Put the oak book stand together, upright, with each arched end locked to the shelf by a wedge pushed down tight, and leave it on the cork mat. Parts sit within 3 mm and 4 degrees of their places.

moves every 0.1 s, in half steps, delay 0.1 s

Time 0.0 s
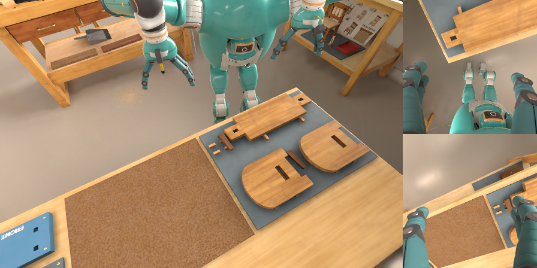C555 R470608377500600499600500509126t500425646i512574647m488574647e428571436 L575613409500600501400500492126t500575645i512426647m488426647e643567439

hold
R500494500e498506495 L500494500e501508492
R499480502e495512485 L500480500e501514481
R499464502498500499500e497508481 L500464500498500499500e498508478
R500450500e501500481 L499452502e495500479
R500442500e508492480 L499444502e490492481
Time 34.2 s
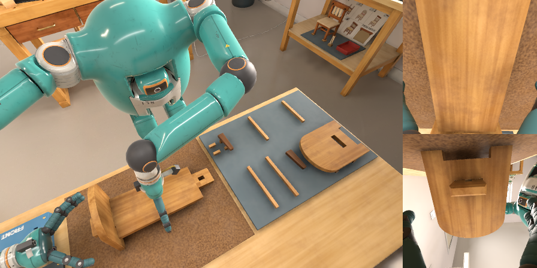C555 R416642280588513546453500588126t500410637i512587639m488589638e349591312 L455658303488599492545499411126t500600628i512401631m488400630e519590356

R511420504485500528500t500506503i500494503m500493504 L538442513503500499500t500495504i500505502m500505502
R523402511477498547500t500503502m500496502 L566446524503500497500m500505502
R538400519470498561500t500506502i500492503m500493502 L589462531502500494500t500492505i500504503m500504503
R554412528464498570500t500501501i500499501m500499501 L603478534505500493500t500498501i500501501m500502501
R567428533461500571500t500504501i500495502m500495502e514442508 L605488535505500493500t500501500m500500501
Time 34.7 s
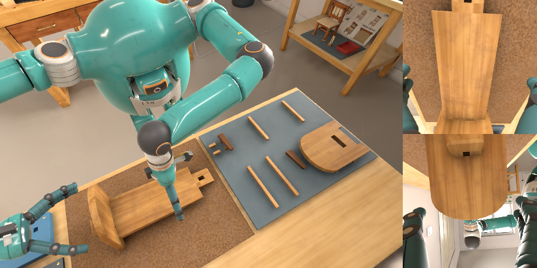C555 R421622283577548542453499588126t500423644i512576645m488576645e340572321 L469646307490599493545499411126t500592634i512409635m488408635e531582361

R582452539461500571500t500498499i500502499m500502499e549446480 L607494534505500493500i500499499
R590476544464500570500e584444460 L608494536505500493500t500501499i500499499
R591502547461500571500m500503499 L606494535504500495500
R589526546461500571500 L606494535504500495500m500501500
R577550539462502569500 L606494535505500493500
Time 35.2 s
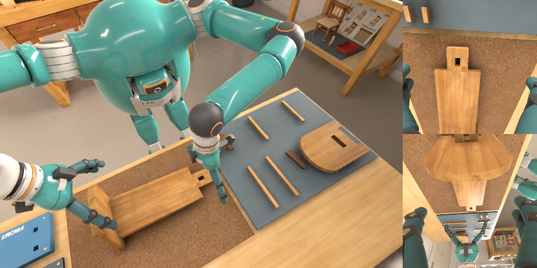C555 R441613293527595516453499588126t500423644i512576645m488576645e357556315 L498643316495600497545499411126t500592634i512408635m488408636e551579374

R561574530461502571500e692466477 L609492534505500493500
R539588520464500563500e680488491 L607492534505500493500
R520592510470500555500 L606492535503500493500
R501578503479500537500 L605494535503500493500
R492556499488500519500 L606494535505500493500
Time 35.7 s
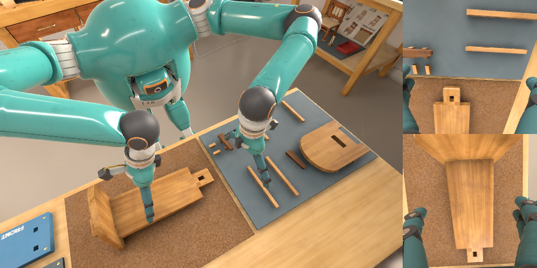C555 R454632299468593484455499589126t500423644i512576645m488577645e402551309 L528641325501600500545499411126t500592634i512408635m488409636e564577390

R491528496 L605492535504500495500e526486555
L605492535502500494500
R500502500 L607492534503498493500
L606494535505498493500
L606494535505500493500
